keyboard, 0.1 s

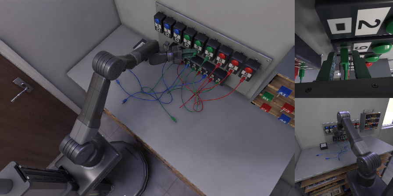R 160 892 696, 100 0 6, 0 -100 0, 30. Base. Camera 1145, -11 90 43, 99 12 0

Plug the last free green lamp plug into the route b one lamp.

> a14 s1
